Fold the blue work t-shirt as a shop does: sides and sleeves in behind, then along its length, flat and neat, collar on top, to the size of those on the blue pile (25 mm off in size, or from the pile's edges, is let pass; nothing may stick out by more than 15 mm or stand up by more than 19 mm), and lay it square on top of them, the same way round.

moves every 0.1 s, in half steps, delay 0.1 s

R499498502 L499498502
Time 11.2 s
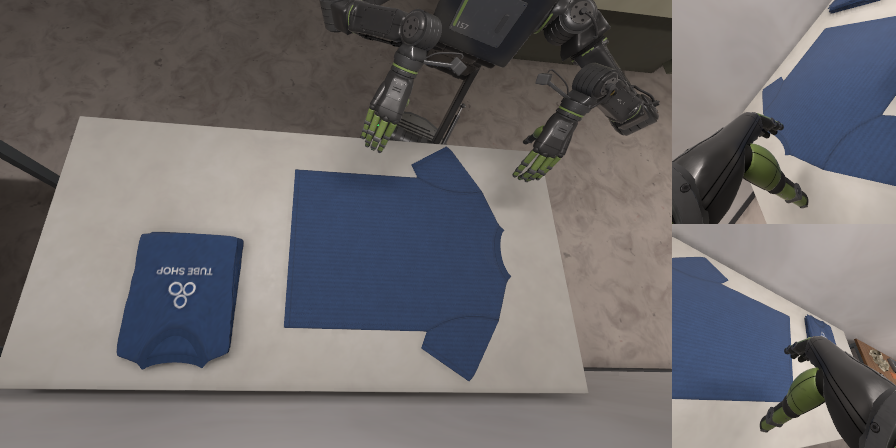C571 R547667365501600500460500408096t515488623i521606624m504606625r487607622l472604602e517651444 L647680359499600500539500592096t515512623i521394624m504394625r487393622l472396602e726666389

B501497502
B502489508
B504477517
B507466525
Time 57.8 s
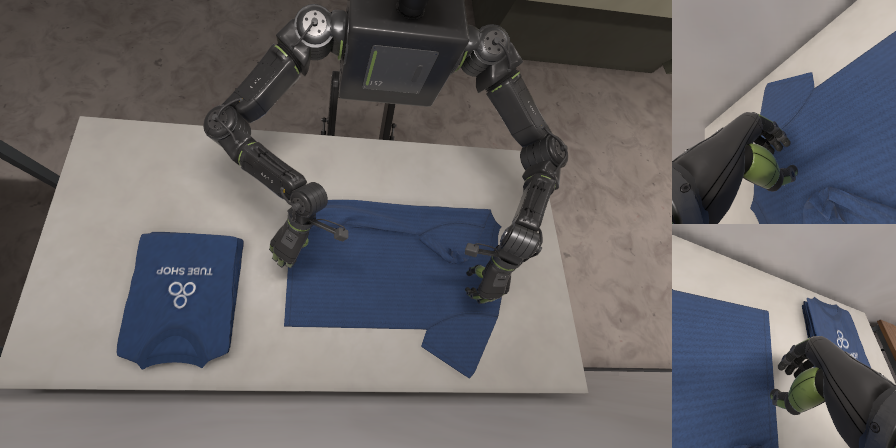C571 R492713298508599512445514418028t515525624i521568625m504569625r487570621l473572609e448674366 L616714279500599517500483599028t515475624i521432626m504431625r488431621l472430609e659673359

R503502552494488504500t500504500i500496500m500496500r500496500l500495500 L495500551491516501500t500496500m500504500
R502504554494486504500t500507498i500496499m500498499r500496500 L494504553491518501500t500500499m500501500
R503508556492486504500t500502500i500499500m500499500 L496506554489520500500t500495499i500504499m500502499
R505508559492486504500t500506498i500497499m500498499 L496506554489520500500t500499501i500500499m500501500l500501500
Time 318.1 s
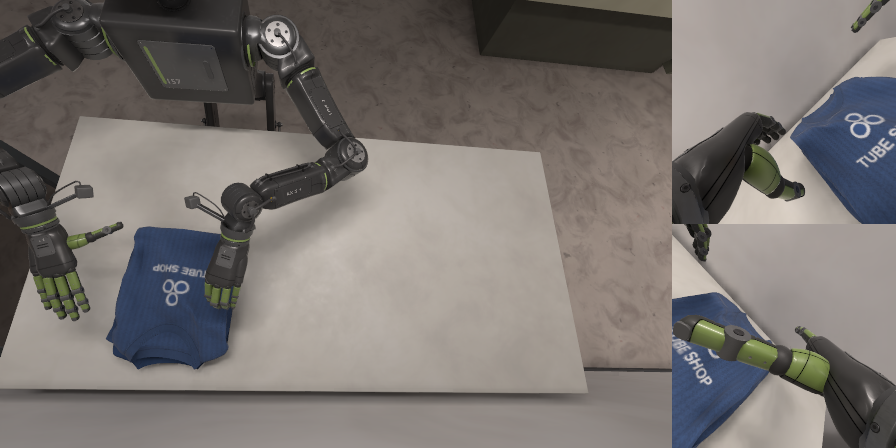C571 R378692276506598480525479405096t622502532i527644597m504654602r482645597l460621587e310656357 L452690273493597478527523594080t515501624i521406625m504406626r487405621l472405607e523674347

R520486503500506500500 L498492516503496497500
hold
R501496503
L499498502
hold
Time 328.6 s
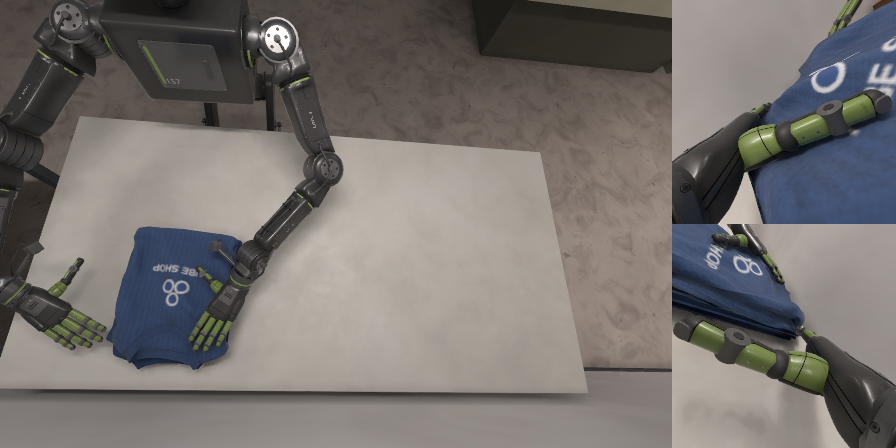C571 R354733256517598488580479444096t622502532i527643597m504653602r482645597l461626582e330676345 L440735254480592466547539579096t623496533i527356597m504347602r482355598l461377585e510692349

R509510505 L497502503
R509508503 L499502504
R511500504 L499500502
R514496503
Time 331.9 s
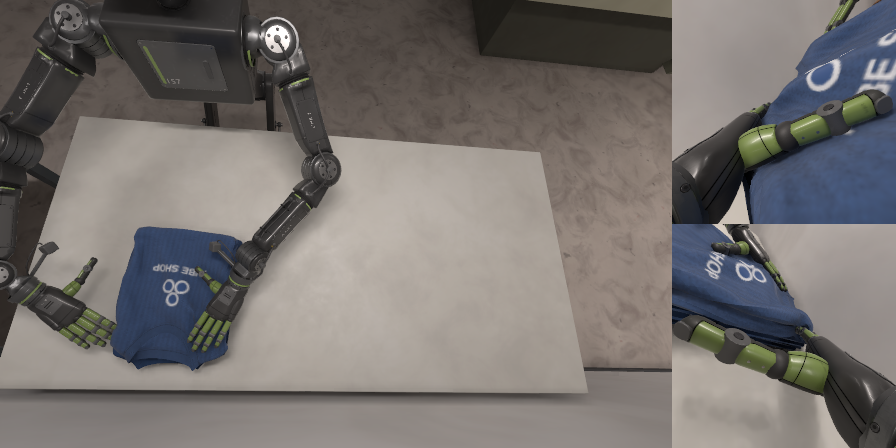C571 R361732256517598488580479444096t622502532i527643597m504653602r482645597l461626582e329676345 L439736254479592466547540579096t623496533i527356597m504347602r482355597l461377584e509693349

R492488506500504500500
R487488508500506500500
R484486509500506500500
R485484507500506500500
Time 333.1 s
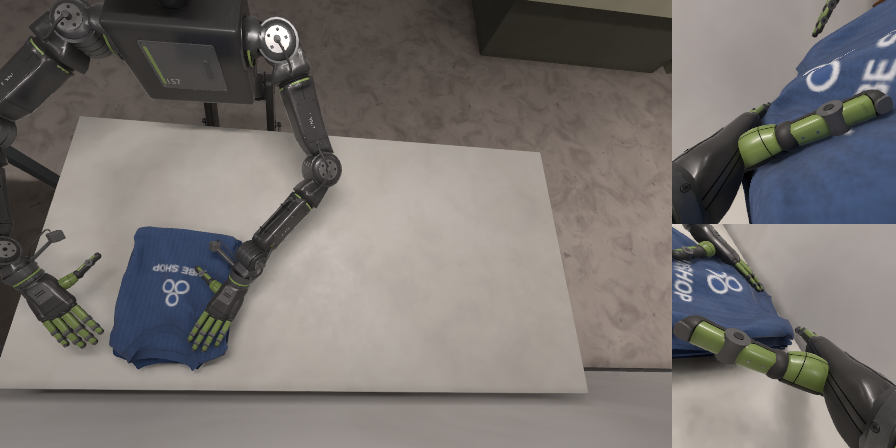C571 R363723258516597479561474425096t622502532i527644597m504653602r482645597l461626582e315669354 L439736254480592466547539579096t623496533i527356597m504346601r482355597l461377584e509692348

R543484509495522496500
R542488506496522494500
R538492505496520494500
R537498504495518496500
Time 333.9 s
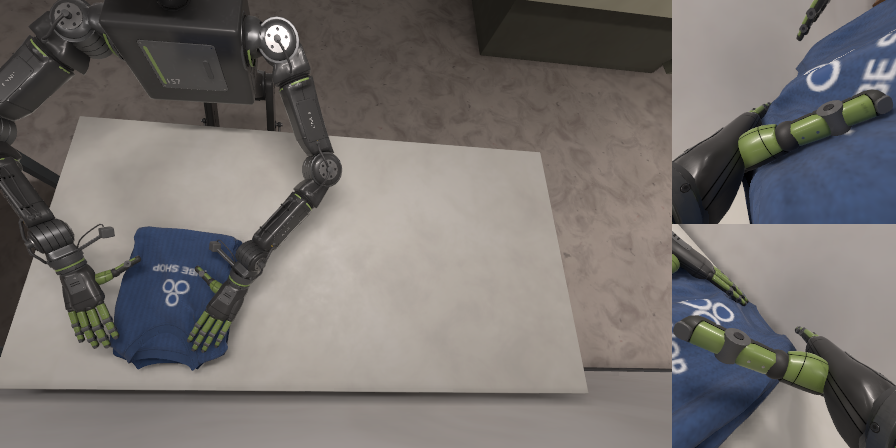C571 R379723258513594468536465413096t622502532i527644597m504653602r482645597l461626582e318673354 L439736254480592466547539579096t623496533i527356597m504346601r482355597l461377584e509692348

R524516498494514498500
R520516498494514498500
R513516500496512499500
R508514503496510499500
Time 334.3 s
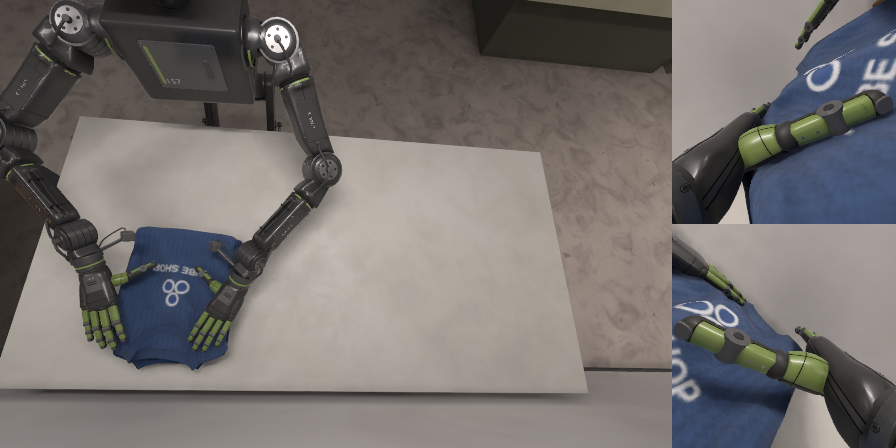C571 R383727258511592464526462411096t622502532i527644597m504653602r482645597l461626582e322681354 L439736254479592466547539579096t623496533i527356597m504346601r482355597l461377584e509692348

R503514503e508512501
R501514503
R500512500
R499514502
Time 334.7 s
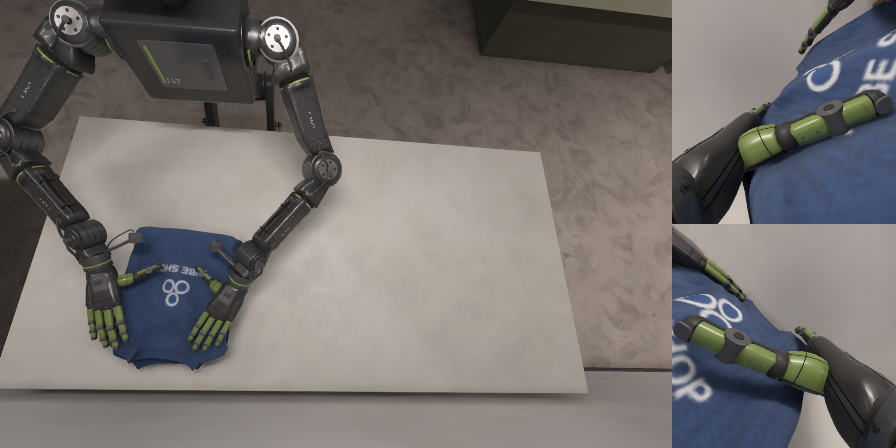C571 R383730257511592462524461411096t622502532i527644597m504653602r482645597l461626582e323683354 L439736254480592466547539579096t623496533i527356597m504346601r482355597l461377584e509692348

R497512501
R497512501
R497512503
R495512502
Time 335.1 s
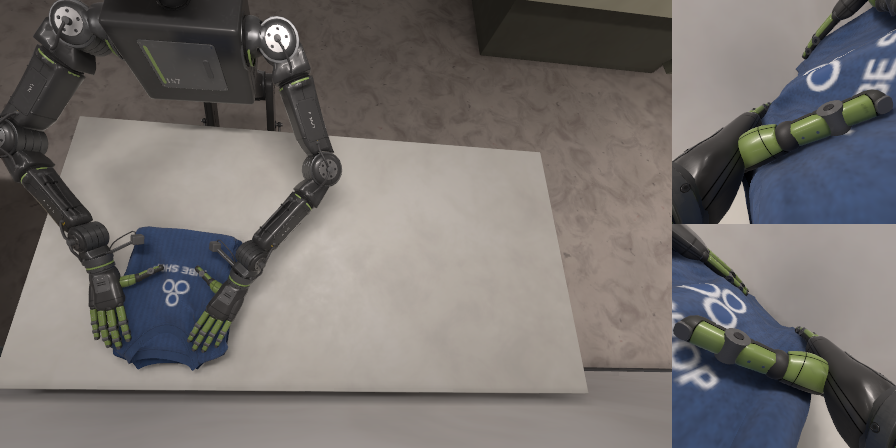C571 R382734258511592462524461411096t622502532i527644597m504653602r482645597l461626582e323685355 L439736254480592466547539579096t623496533i527356597m504346601r482355597l461377584e509692348

R493510502
R493510502
R493510502
R493508502
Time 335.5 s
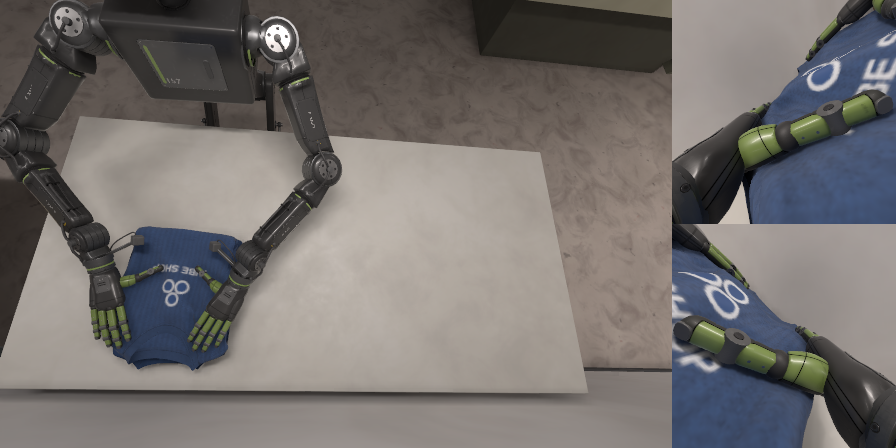C571 R381736257511592462524460412096t622502532i527645595m505654601r482645597l461626582e323686356 L439736254480592466547539579096t623496533i527356597m504346601r482355597l461377584e509692348

hold
R499504502
hold
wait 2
R501496504
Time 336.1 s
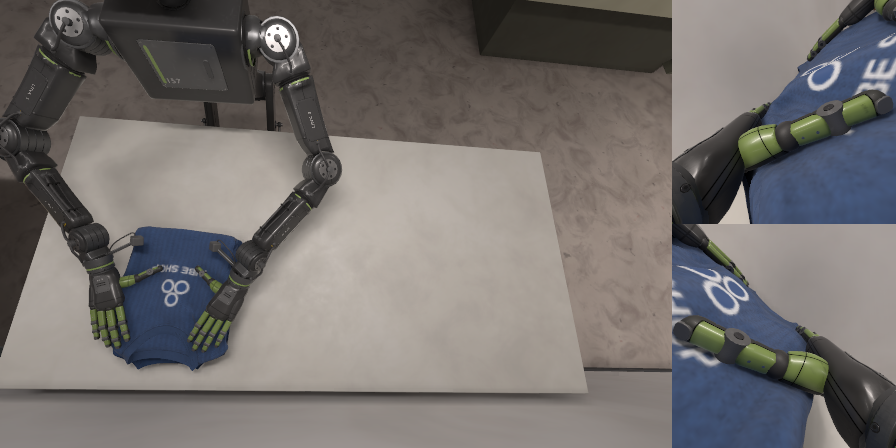C571 R380736257511592462524460412096t622502532i527645595m505654600r482645597l461626582e323686356 L439736254480592466547539579096t623496533i527356597m504346601r482355597l461377584e509692348

R501488504
R499482502
R501478503
R501476503
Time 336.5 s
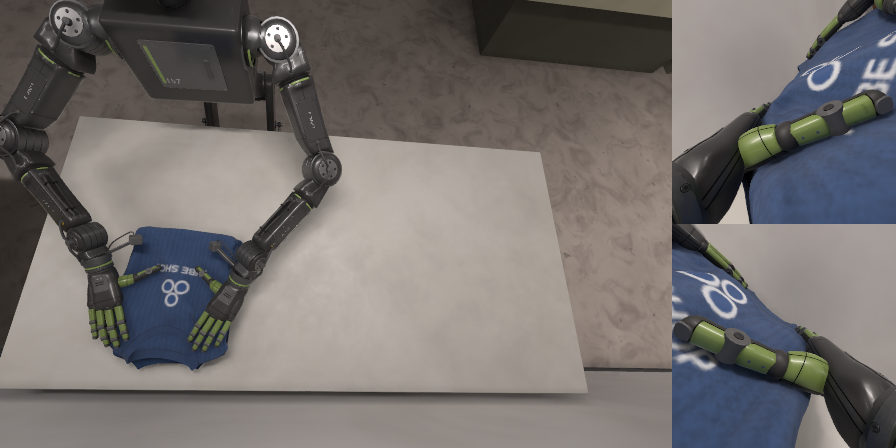C571 R380734258511592462524461411096t622502532i527644596m505654602r482645597l461626582e322685356 L439736254480592466547539579096t623496533i527356597m504346601r482355597l461377584e509692348

R503476503
R503476503
R501478503
R503482503
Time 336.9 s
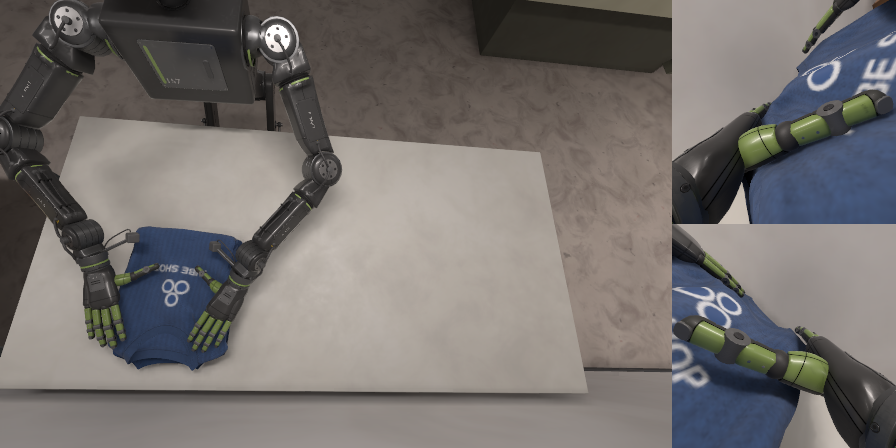C571 R381729258511592462524461411096t622502532i527644597m505653602r482645597l461626582e321682355 L439736254480592466547539579096t623496533i527356597m504346601r482355597l461377584e509692348

R506484506500498500500
R515486512500496500500
R524486517499494502500
R534486523500492500500
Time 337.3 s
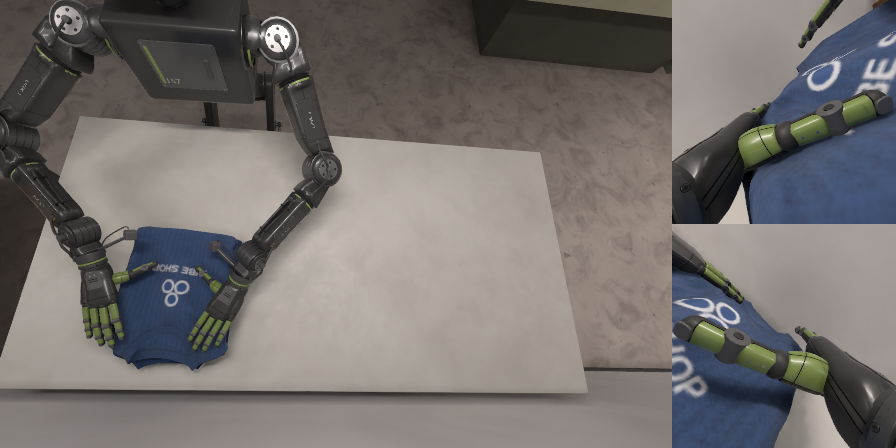C571 R383727259511592463526461412096t622502532i527644597m505653602r482645597l461626582e321681355 L439736254480592466547539579096t623496533i527356597m504346601r482355597l461377584e509692348

R543488528500492500500
R548490532500492500500e507500492
R550490533500492500500
R546492531500492500500
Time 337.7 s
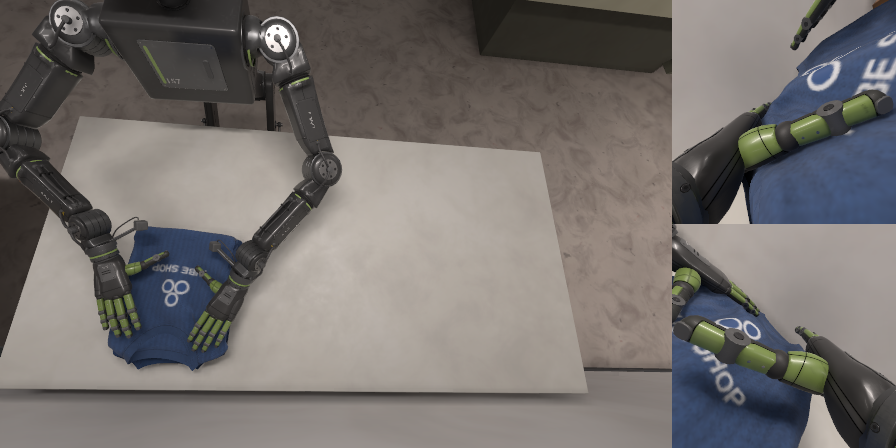C571 R392725265513592463532461414096t622502532i527644597m505653602r482645597l461626582e322682354 L439736254479592466547539579096t623496533i527356597m504346601r482355597l461377584e509692348

R543494528500492500500
R536498523500492500500
R533504522500494500500
R527510520500496500500
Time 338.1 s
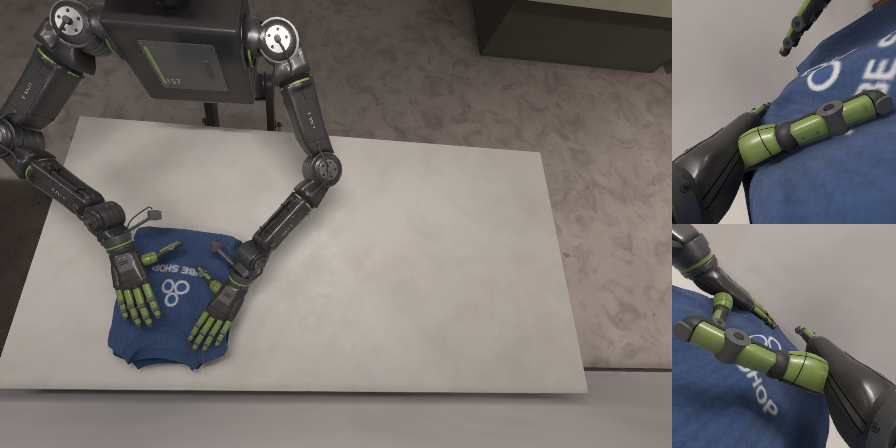C571 R401724271515592464537461416096t622502532i527644597m505653602r482645597l461626582e324684353 L439736254479592466547539579096t623496533i527356597m504346601r482355597l461377584e509692348

R523514519500496500500
R514516514500496500500
R508516507
R501518503
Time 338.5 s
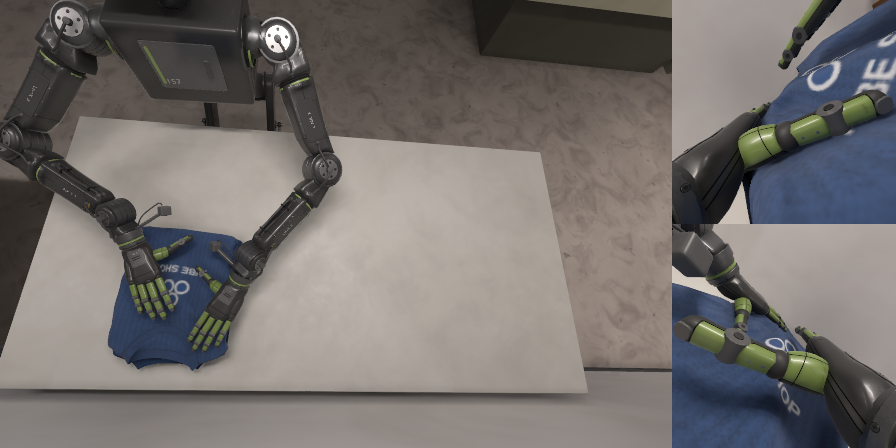C571 R405728274516592465539461417096t622502532i527644597m505653602r482645597l461626582e325687354 L439736254479592466547539579096t623496533i527356597m504346601r482355597l461377584e509692348

R499520502
R499520502
R499518504
R497514503
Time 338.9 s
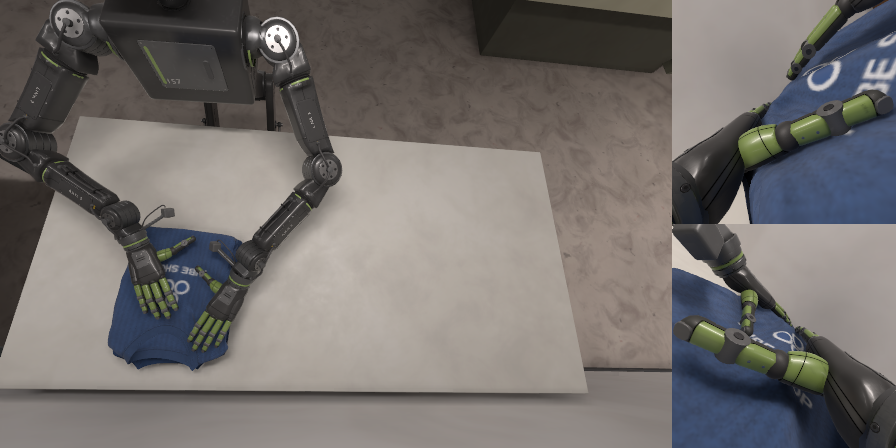C571 R405732274516592465539461417096t622502532i527644597m505653602r482645597l461626582e326689355 L439736254479592466547539579096t623496533i527356597m504346601r482355597l461377584e509692348

R497510501
R497508501
R497506503
R495504502
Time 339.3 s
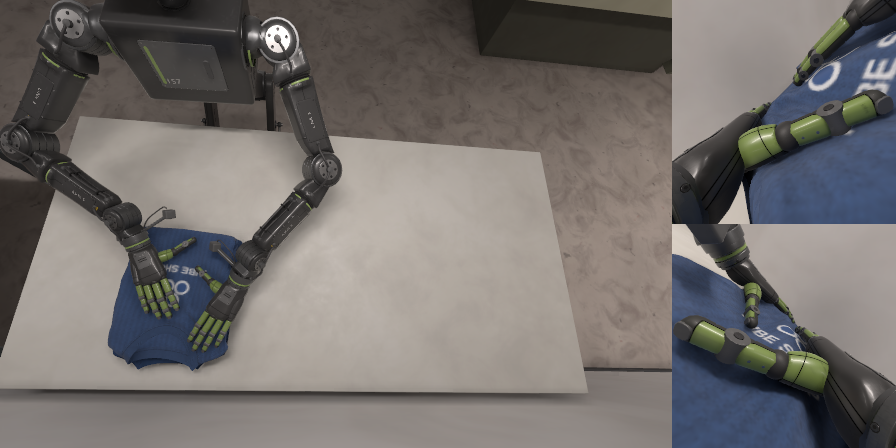C571 R405735274516592464539461417096t622502532i527644597m505653602r482645597l461626582e326690356 L439736254479592466547539579096t623496533i527356597m504346601r482355597l461377584e509692348

R493504502
R493504502
R493502502
R493500502e494490498
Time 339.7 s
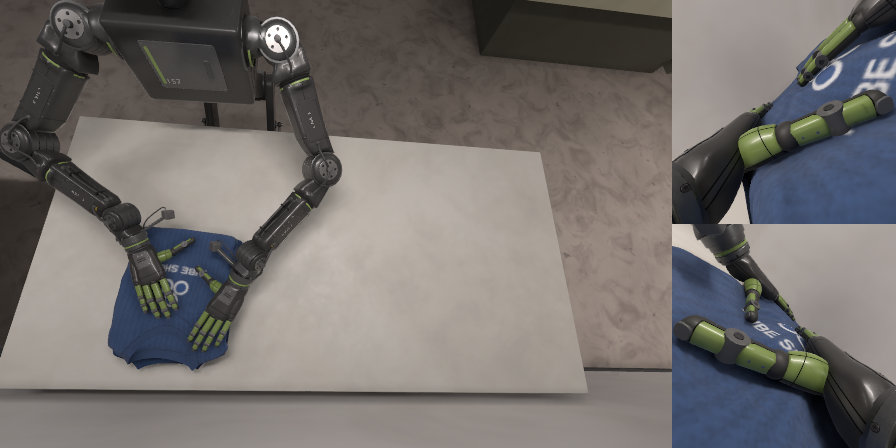C571 R403736274516592464539461417096t622502532i527644597m505653602r482645597l461626582e325690357 L439736254480592466547539579096t623496533i527356597m504346601r482355597l461377584e509692348

R493500502
R494498500
R495500502
hold
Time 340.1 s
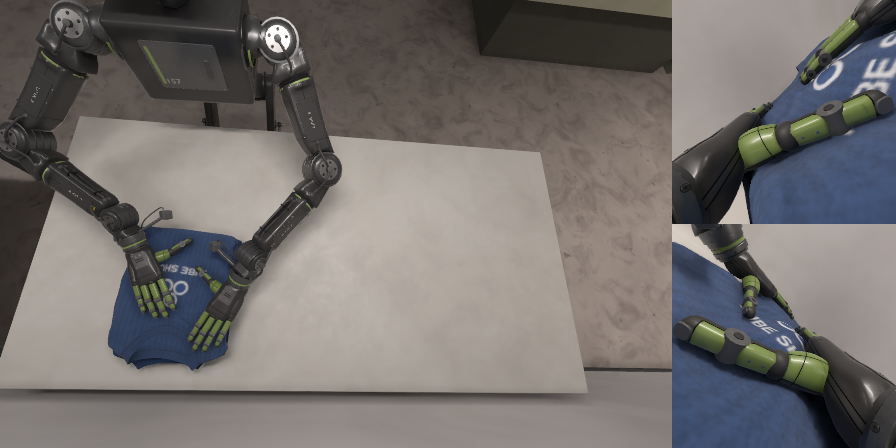C571 R402736274516592464539461417096t622502532i527644597m505653602r482645597l461626582e324689357 L439736254480592466547539579096t623496533i527356597m504346601r482355597l461377584e509692348

hold
hold
R499490502 L501492503
R499482502 L501482503
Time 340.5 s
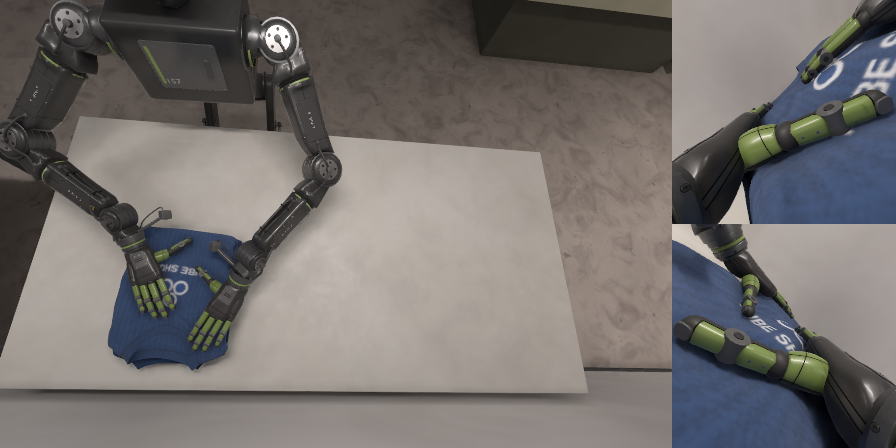C571 R402736274516592465539461417096t622502532i527644597m505653602r482645597l461626582e324689357 L439736254480592466547539579096t623496533i527356597m504346601r482355597l461377584e509692348

R499476502 L501472503501500498500
R499472502 L501466503
R499468502502500501500 L501464503
R499468502 L503464503
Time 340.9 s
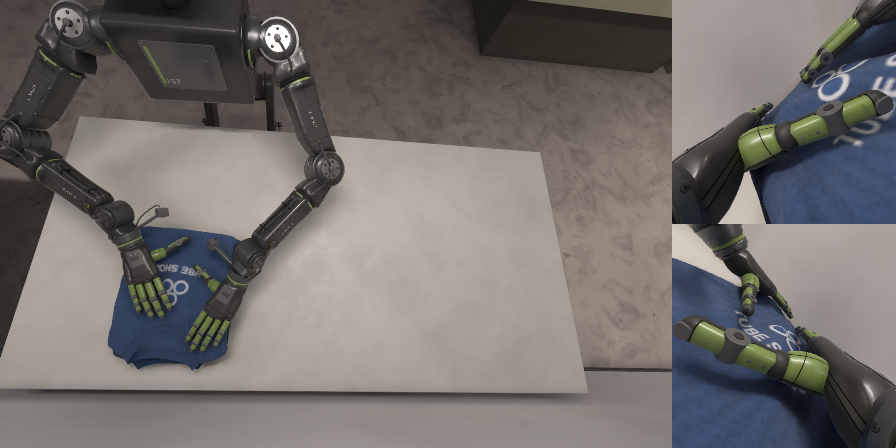C571 R401730274516592465539462416096t622502532i527644597m505653602r482645597l461626582e323686356 L440730254480592467547539579096t623497533i527356597m504347602r482355597l461377584e511690348

R499470502 L503466503
R499472502 L503468503
R499474502 L501472503503500499500
R499478502 L501476503
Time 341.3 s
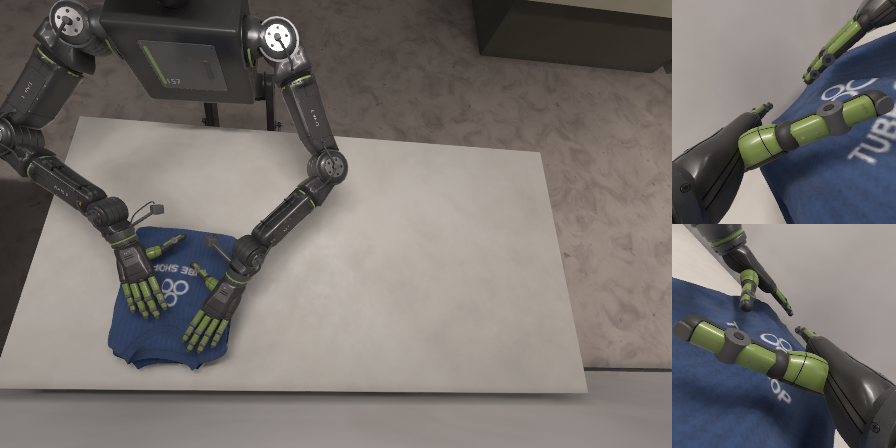C571 R401725274516592465539462416096t622502532i527644597m505653602r482645597l461626582e322683355 L440723255481593467547538580096t623497533i527356597m504347602r482355597l461377584e513687347

R499488502 L499486502
hold
hold
hold
R497490503502500501500t490490533i495469524m499453524r505457524l509481519 L503490503t490512533i495531524m500547524r505543524l509517517
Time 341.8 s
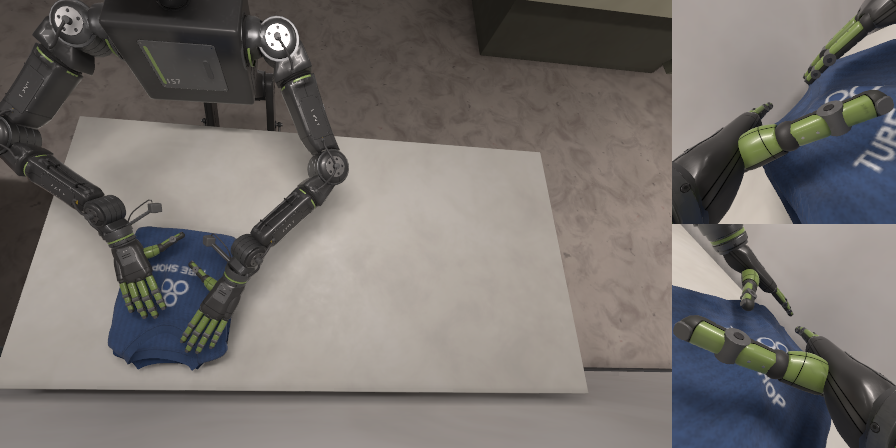C571 R401723274516592466539462416096t622502532i527644597m505653602r482645597l461626582e321682355 L440722255481593468547537580096t623497533i527356597m504347602r482355597l461377584e513686347

R495482502t469483561i494456528m499448523l511475522 L504482506500498500500t468518561i494545529m500552524l511522520
R494478504502502501500t441485573i495462522m500459514 L506478506503496499500t440517572
R494478504504504501500t416498558r501488503 L506476506503496499500t415506556r501512503l503509506
R492474504t423507532m500495501l501498501 L506474508503496499500t424494531m500505500
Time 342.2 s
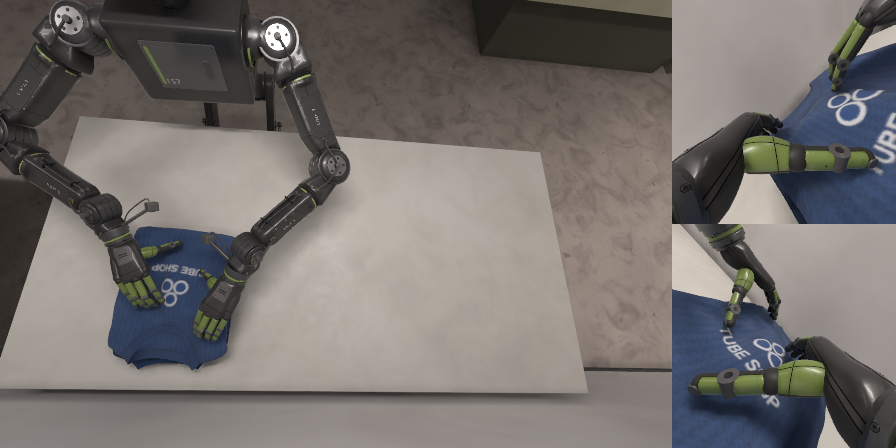C571 R400720275515593467538464415096t578484604i521602625m504603625r487603621l471602604e320679354 L441719255482593469546536581096t578516604i521399625m504397625r487397621l471398603e514685346

R490472503501502503500m500497500l501499501 L509476510503496497500i500501500r500502500
R485476501503504503500 L513480507503496497500l501500500
R487474500504504501500t491502500i500501500m500501500r500497500l501498501 L510476508503496499500t490497501i500501500r500505500l501503501
R488472504504504501500t498506501i500498500m500499500r500496500l501496502 L506472513503496499500t497493502i500505501m500503500r500506500l500503501
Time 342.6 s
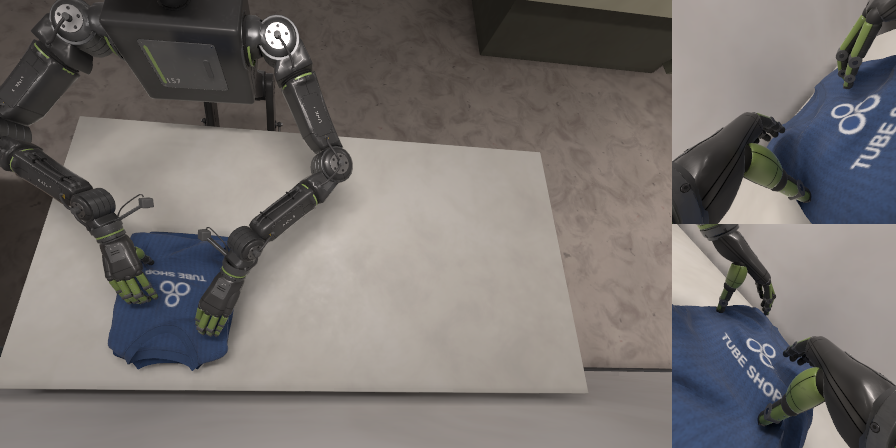C571 R397715275513594469536466413092t516493624i521599626m504599625r487599622l472600605e319676354 L443713257484594471544533583092t517508624i521401625m504400625r487401622l473403606e516683346

R489470507503504503500t499501500i500501500m500500499r501500500l500499500e493474495 L507470515503494499500t499498500i500501500m500501500l500501500
R487468506503504503500t500504501i500498500m500498500r500498500l500497501 L509468516503494497500t500494501i500502500m500501500
R487470506504504501500t500498499i500500499m500501500r500503500l500502499 L509470518503494497500t500502499i500497499m500499500r500494500l499494497
R485472505504504501500 L507472517503494497500
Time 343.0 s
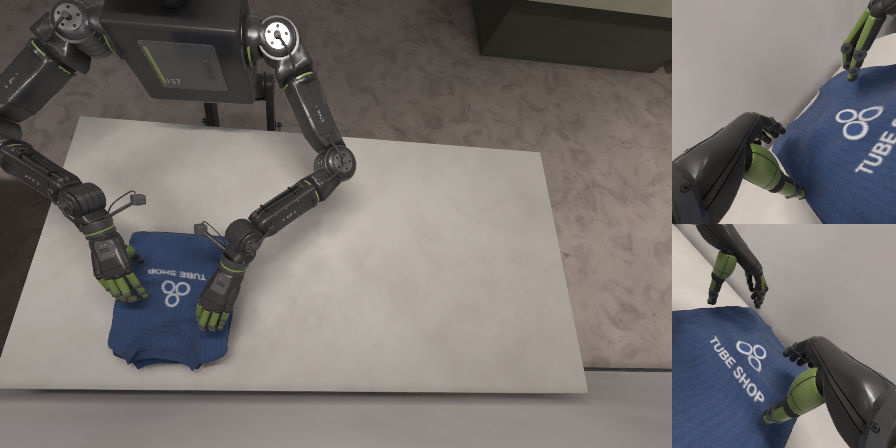C571 R395709276511595471534469411087t515496625i521598626m504599625r488597622l473594607e317671354 L445707260487595472541531586085t515503625i521404626m504402625r487406622l473409608e518680346

R485472505504504501500m500501500 L507472517505494498500
R487472508504504501500t500499500i500501500 L509472518504494499500l499494497
R487472508504504501500 L508474520503494499500
R487474508504504501500 L507474522503494499500
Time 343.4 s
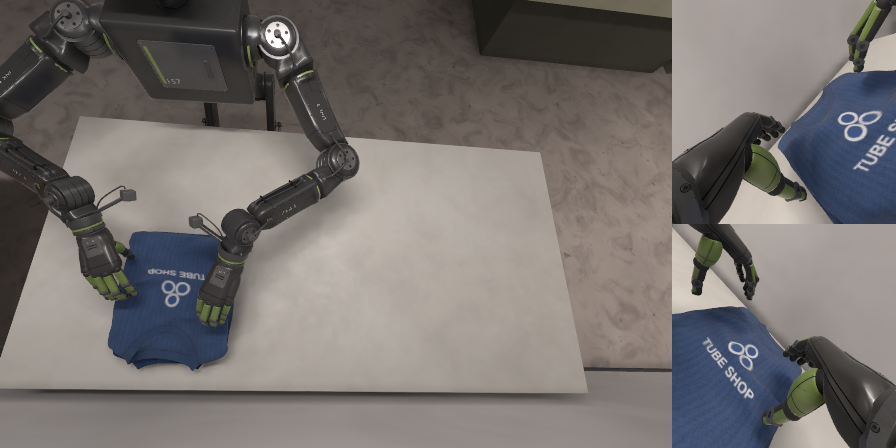C571 R391703277509596474531472409090t515494624i521599625m504600625r487600622l472598605e315668354 L446702264489596474537528589089t515505624i521401625m504401625r487400622l473405607e519678346

R487476508504504501500 L507474522503494499500e511484500
R485478507502504501500 L508478524503496499500
R484478509502504501500 L508480524504496499500
R484478509504504501500 L508478524504494499500
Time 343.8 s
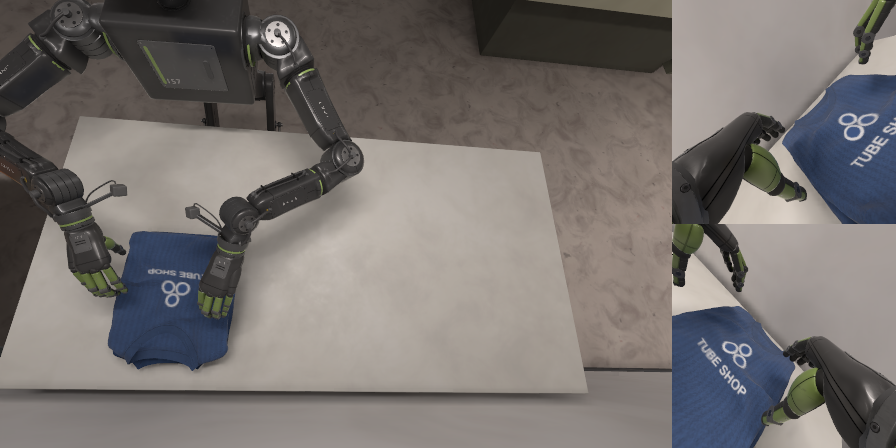C571 R388698279508597476529474408090t515494625i521599625m504600625r487600622l472599605e313665355 L448697269491597476533526591089t515506624i521401625m504401625r487400622l473404607e522676347

R487480508503504503500 L506478525503494499500
R487482508502504501500 L506482525503494499500
R487482508502504501500 L506484525
R487484508502504501500 L507484524503496499500
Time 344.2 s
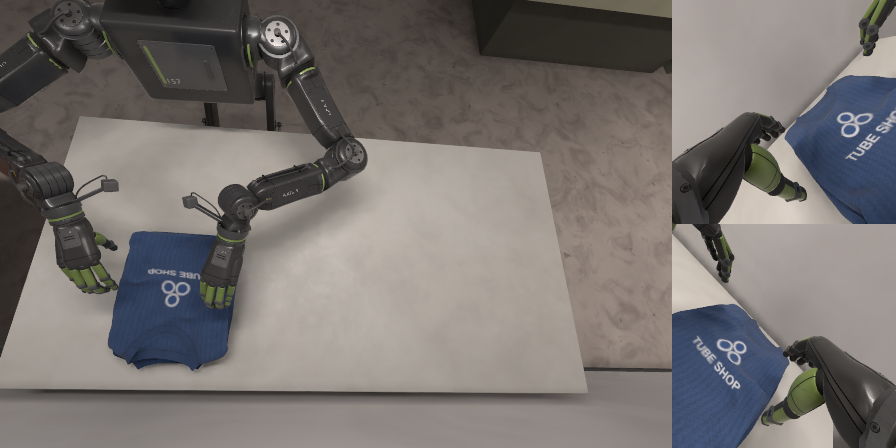C571 R384694280507597478526477406090t515494625i521599625m504600625r487600622l472599605e312663356 L449693274493597478529524593089t515506624i521401625m504401625r487400622l473404607e524674347

R489486507502504501500 L507484524503496499500
R489488507502504501500 L505486523503496499500
R489488507 L505488521503496499500
R491490507502502501500 L504490518
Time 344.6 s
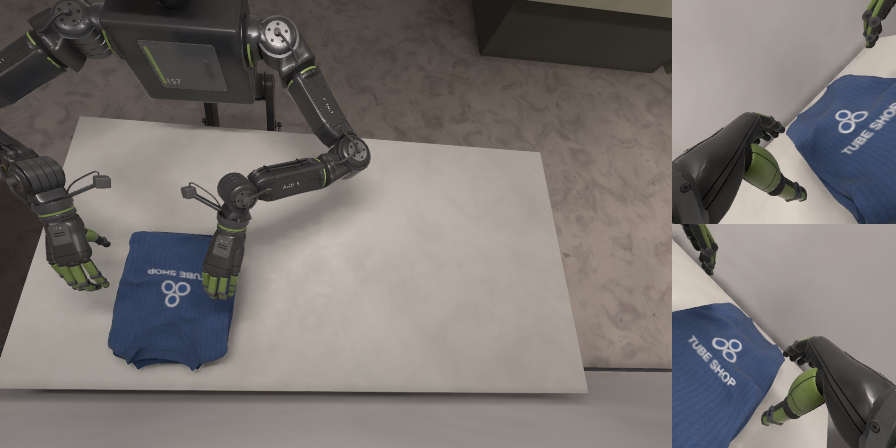C571 R382692281505598479523478405090t515494625i521599625m504600625r487600622l472599605e311661358 L451690278494598479527522594089t515506624i521401625m504401625r487400622l473404607e525673348

R494492506502502501500 L505492517500498500500
R496494505 L504494512
L502496505502498501500
L499498502
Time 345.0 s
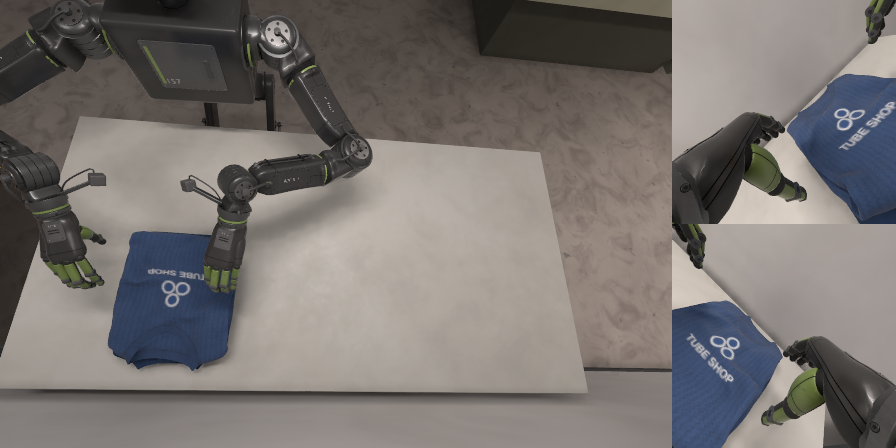C571 R380691282505598480522479405090t515494625i521599625m504600625r487600622l472599605e310661358 L452689281495598479525521594089t515506624i521401625m504401625r487400622l473404607e526673348

L499498502500500500500
R501498503t500505500i500495500m500494500r500494500l500496502 L499500504t500495500i500506500m500505500r500506500l500504502
R505502515498500499500t500510500m500490500r500490500 L495504513498500499500r500510500
R510508527496502499500t500506500i500495500m500495500r500495500l500496502 L489508524496500501500t500496500i500506500m500505500r500505500
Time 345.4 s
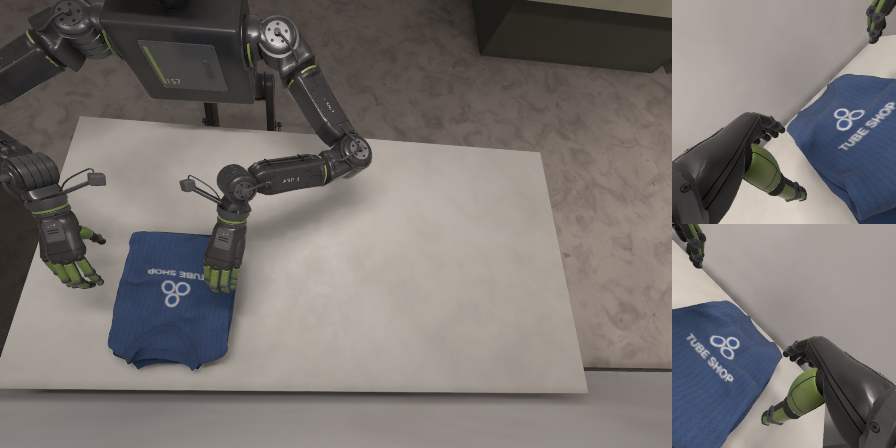C571 R380691283505598479522479405084t515497625i521596625m504596625r487596622l472596606e310661359 L451690281495598480525521595083t515503625i521405625m504404625r487404622l473407608e525673348

R511512536496502501500t500503500i500495500m500495500r500496500l500496502 L487510531t500496500i500504500m499505500r500504500
R512514538496500501500t500501500i500498500m500499500 L484512535496498501500t500496500i500503500m499505500
R511516540494500498500t500511500i500494501m500496500 L481516536493498502500t500498500m499500500
R513518543494502498500t500502500i500498500m500499500e491508514 L481518536493500502500t500494500i500504500m500501500r500501500
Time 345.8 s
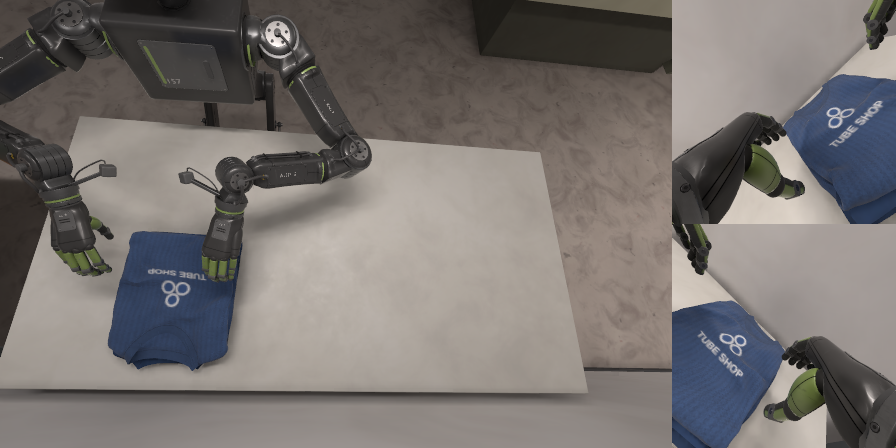C571 R383694290505597476522475406073t515503625i521591625m504591625r487590622l472592608e308664361 L448692288494597476524525594073t515498625i521410625m504410625r487409622l473409609e525677350

R514520543494502498500t500510500i500493500m500496500e494506511 L483520536495500502500t500498500i500501500
R513522541494502498500t500496500i500501500m500501500 L483520536493498502500t500495500i500503500m501503500
R512524538494500500500i500502500m500501500 L484522535493498502500t500501500i500498500m500501500
R513524536492500499500 L484524533493498502500
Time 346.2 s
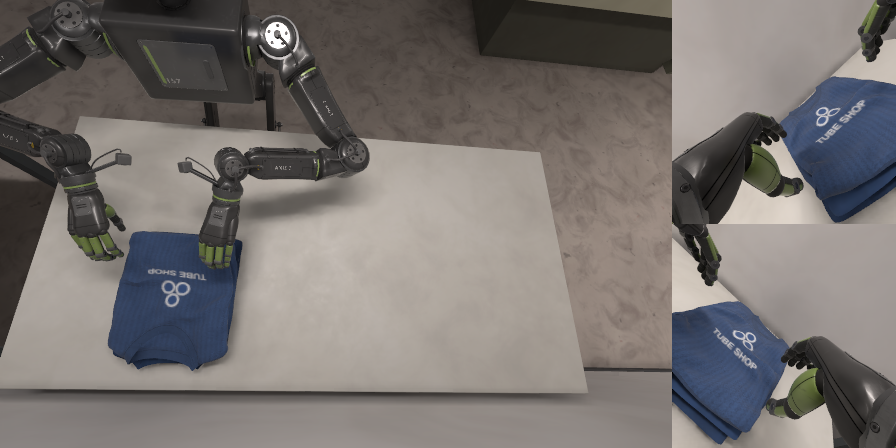C571 R386699298506596471520470407065t515508625i521587626m504589625r487590622l472591608e307666364 L444697295493595471523530593067t515494625i521413625m504411625r487410622l473409609e525682352

R510524531492502497500 L486524527493498502500i500498500e497518508
R508526526492502497500 L490526522493498502500
R507526517494502500500 L494526517493498502500
R504526512494502500500 L496526511494500500500
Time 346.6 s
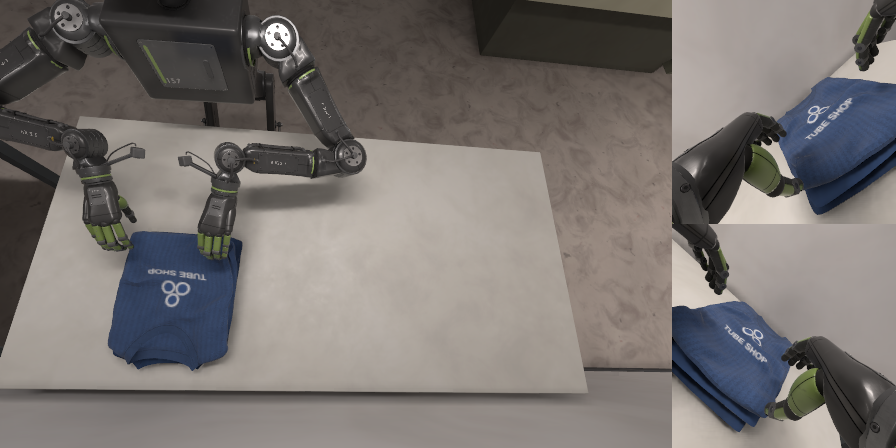C571 R388705304507594465519465408070t515505625i521589626m504589625r487590622l472591608e306671366 L441703300492594466521535591069t515495625i521411625m504411625r487410622l473409609e524686354

R504526506496500499500 L498526506496500501500
R501526503 L501524503
R502526501 L501526503500500500500
R502524501 L500524500
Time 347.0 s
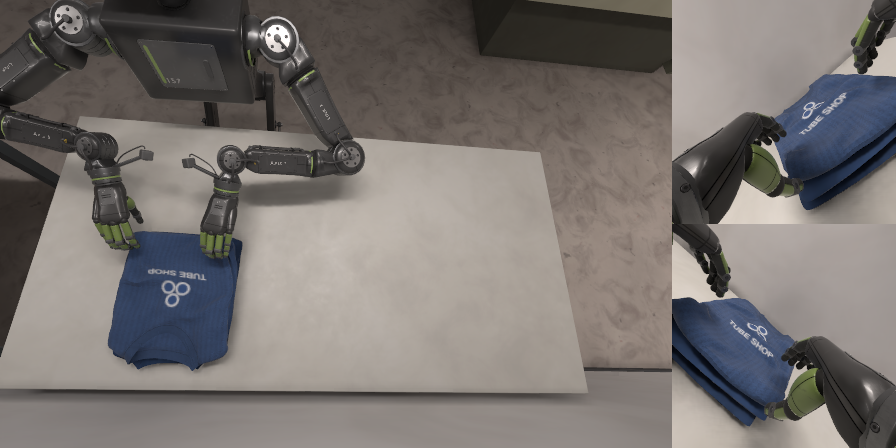C571 R388711305507593463518463409070t515505625i521589626m504589625r487590622l472591608e307675368 L440709301491593463520538590069t515495625i521411625m504411625r487410622l473409609e524690356

R502522501 L500524500
R501520498 L501522498
R501520498 L503520499
R501520498 L503518499
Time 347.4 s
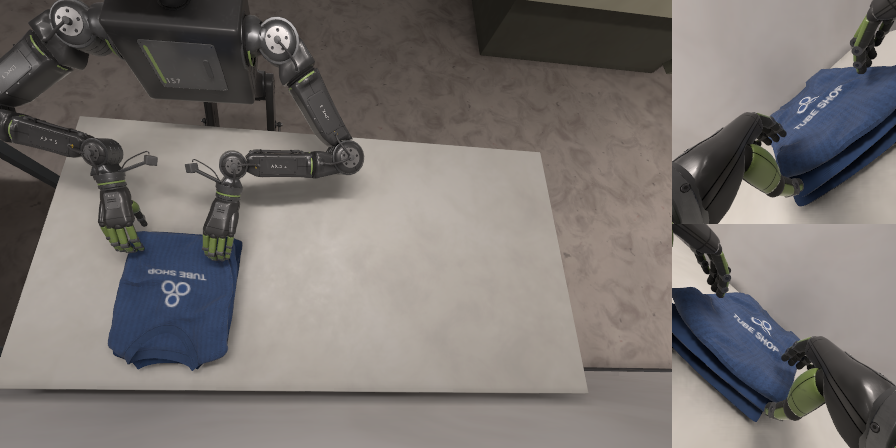C571 R388716304507593463518463409070t515505625i521589626m504589625r487590622l472591608e307677368 L440715300492593463521538590069t515495625i521411625m504411625r487410622l473409609e524692358

R499516497 L501516498
R499512497 L501514498
R500506500 L501506498e501496498
R502500501
